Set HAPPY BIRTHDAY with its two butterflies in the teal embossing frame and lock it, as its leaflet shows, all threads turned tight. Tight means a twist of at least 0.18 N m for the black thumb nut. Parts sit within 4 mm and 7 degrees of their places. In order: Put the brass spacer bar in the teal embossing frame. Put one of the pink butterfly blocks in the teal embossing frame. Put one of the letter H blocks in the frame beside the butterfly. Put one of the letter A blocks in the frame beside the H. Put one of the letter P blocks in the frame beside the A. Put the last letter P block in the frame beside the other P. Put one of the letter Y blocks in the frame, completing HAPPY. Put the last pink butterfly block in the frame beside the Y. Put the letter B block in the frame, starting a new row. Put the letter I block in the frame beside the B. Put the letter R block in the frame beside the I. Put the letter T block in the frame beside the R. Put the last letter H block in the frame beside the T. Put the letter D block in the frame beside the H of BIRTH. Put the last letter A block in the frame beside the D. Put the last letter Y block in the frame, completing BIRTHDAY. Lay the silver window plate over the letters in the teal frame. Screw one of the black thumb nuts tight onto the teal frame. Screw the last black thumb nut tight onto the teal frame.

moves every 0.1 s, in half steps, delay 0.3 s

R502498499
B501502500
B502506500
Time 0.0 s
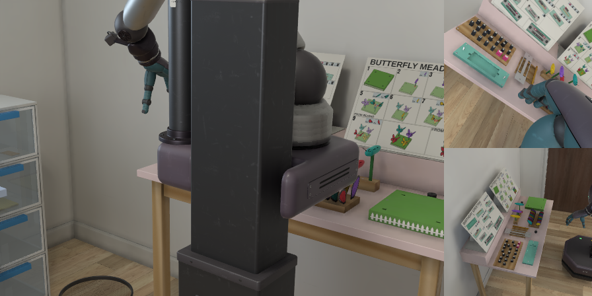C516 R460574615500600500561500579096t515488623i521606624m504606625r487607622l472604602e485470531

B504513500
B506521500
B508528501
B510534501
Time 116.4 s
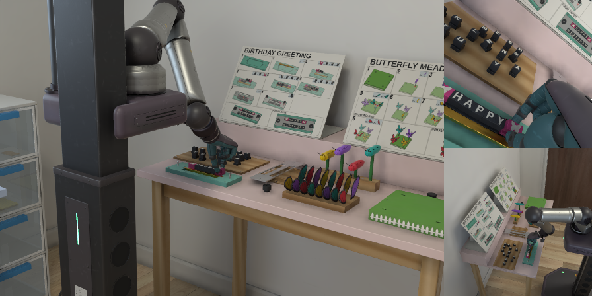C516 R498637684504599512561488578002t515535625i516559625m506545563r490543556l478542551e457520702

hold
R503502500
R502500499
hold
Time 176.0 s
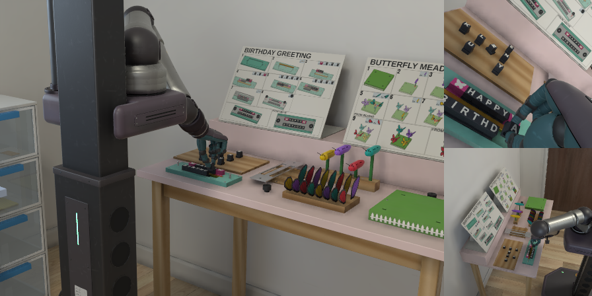C516 R491631680509599511560485578003t515533624i516557625m507545562r490542557l478541551e433527703

R502528496
R500524497502500499500
R500518497
R500512497
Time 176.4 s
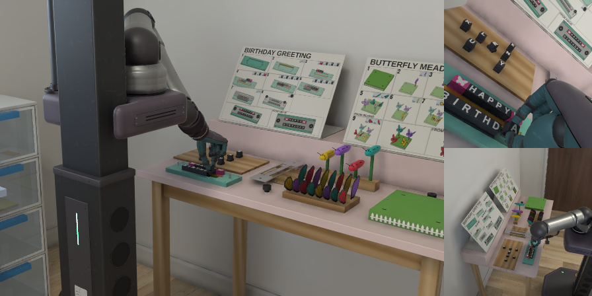C516 R491633680509599511560486578003t515533624i516557625m507545562r490542557l478541551e434529703

R499508496
R496506495
R496506498496500505500
R500506503490500510500
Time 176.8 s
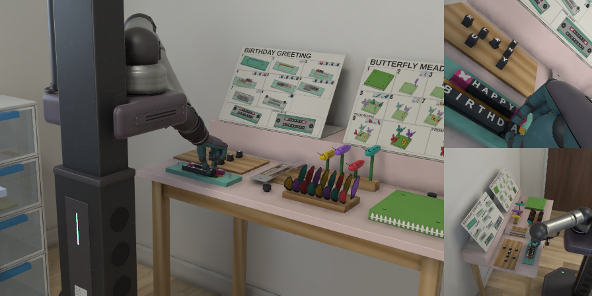C516 R491637680510599512560485578003t515533624i516557625m507545562r490542557l478541551e435533704

R502506506484500512500
R504506505484500512500e502464496
R502504503489500508500
R503504500494500505500
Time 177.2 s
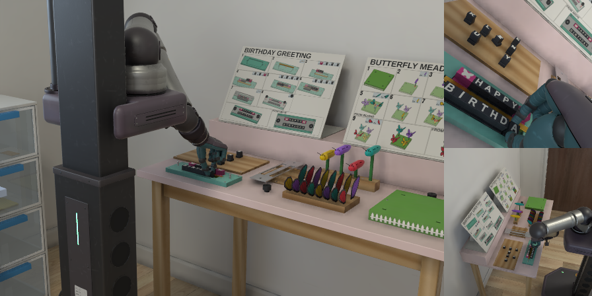C516 R491638680507599510561488579003t515534624i516558625m507545562r490542557l478541551e435532704

R502502499
hold
hold
R499502498t501508498i501492498r500501499
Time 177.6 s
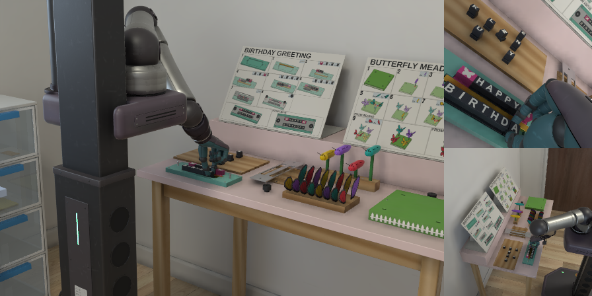C516 R491638680502600502561497579002t515534624i516557625m507545562r490542557l478541551e436527703

R496502498t500503499i500497499r500500499
R495502496t500499500i500501500r500499500
R495500494t500497500i500503500r500500501
R496494495t501496500i500503500
R499484496
R500472497t500499500
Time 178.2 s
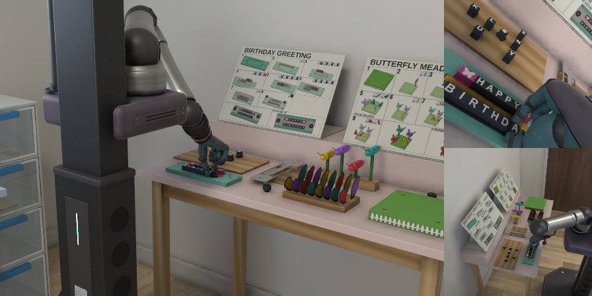C516 R491638680502600502561497579003t515533624i516558626m507545562r490543556l478541551e436527703

R502462499i500502500m500500502r500499502l500499501
R502460513m500497504r500498504l500499504
R507466530i499502500m500500505r500499504l500499503
R514476559m500498506l501499505e487442482
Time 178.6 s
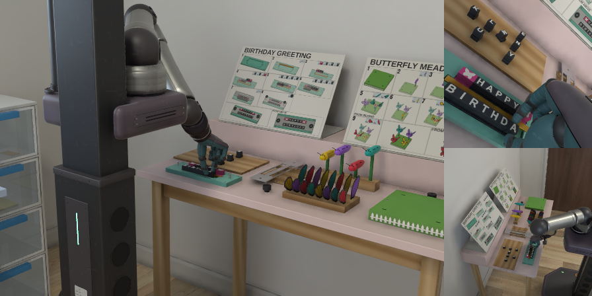C516 R490636680502600502561497579009t516529624i516562626m507545562r490543557l478541551e435525703

R521488584498498501500m499500507r500500502l501499504e490446483
R525494601r500500502l501499504e495450484
R526496608m500501503r500500502l500500502e504458485
R527496610498498501500m500501502r500500502l500500501e510466487
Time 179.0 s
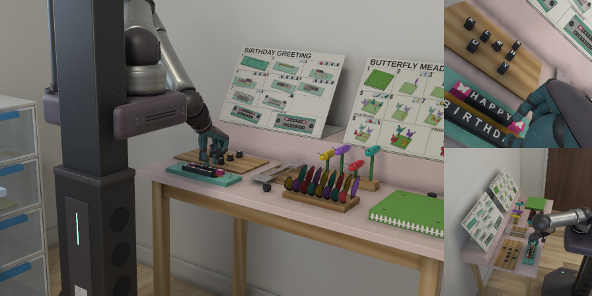C516 R491631683502600502561497579009t515530624i515564626m507544567r490541561l478540555e434516701

R526496605r500500502e513474490
R523496588e515482494
R516496565r500499501e512490496
R509498536r500499501e509496498
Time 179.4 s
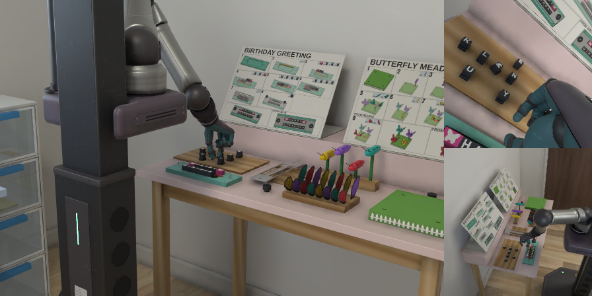C516 R495630702501600501560499580009t515530624i515564626m506543573r490541564l478539559e435508698

R504498515e504500499
Re500502500
hold
hold
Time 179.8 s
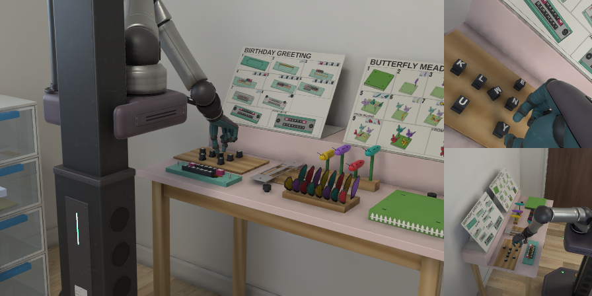C516 R498630715501600500560499580009t515530624i515564626m506544574r490540566l478539559e437505697

hold
R499514498501498502500
R499530498
R500538497
R500534497500498500500t500504501i501494500
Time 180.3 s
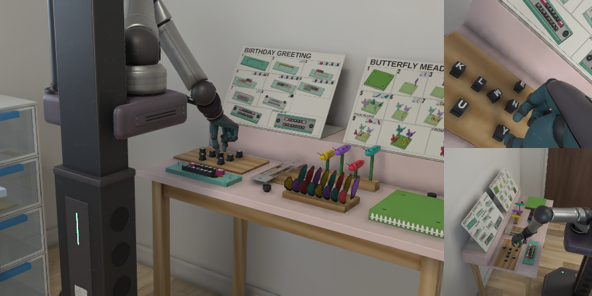C516 R499630715501600501560499580009t515530624i515564626m506544574r490540566l478539559e437506697

R500526497
R499518498t500504500i501493500
Rt499506500i500495500
Rt500505498i501495498
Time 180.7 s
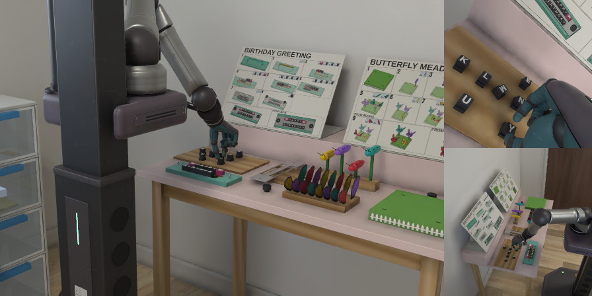C516 R498635715500600501559499581009t515530624i515564626m506544574r490540566l478539559e438511700

Rt501509497i502491496m500500498r500501498l500500498
Rt502512496i502488495m500500497r500500497l501500497
Rm500500497
Ri501492497m500500497r500500497l501501497
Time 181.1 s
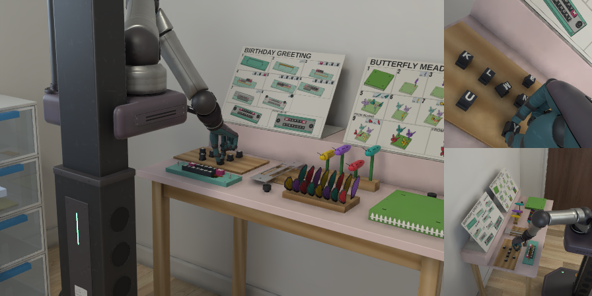C516 R498638715500600501558499581003t515533625i516559627m506544574r490540566l478539559e438513700

R502494499t501509497m500500497r500500497
R502488499m500500497l500500498
R500478497m500500497r500500497l500500498e495482494
R500466497e494470489
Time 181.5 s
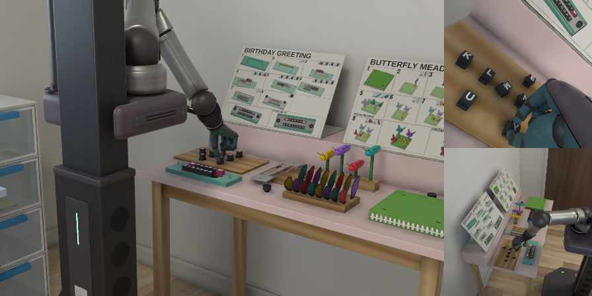C516 R498638715500600501558499581000t515537624i516555624m506544571r491540562l479539556e438513700

R499460488m500500497r499501497l500501498
R498462471502500499500
R495472444505502496500m500500497
R489488411508502494500t502511497r500501499l500501499
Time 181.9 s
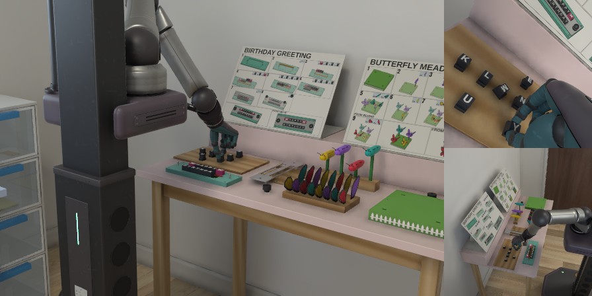C516 R498635715500600501558499581000t515536624i516556625m506544567r491540559l479540553e437511699

R486498388510502493500e479550516
R486504374511502492500e490570523
R487504375511502492500m500501499r500501499e502582523
R488506380511502494500e516588525
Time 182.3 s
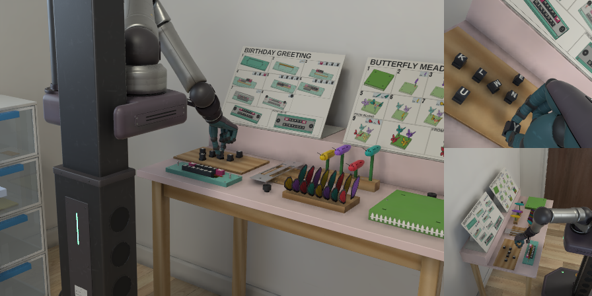C516 R498630708502600503559497581001t515535624i516558625m506544564r490541557l478541552e435508698

R488504397509502496500
R491504417508502497500
R495502446
hold
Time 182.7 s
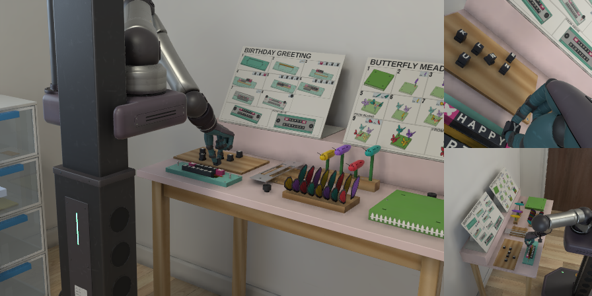C516 R495631688507599509560489580002t515534625i516558625m506545563r490542556l478542551e435520702

R499500488
R499500496500500500500
hold
R500500497
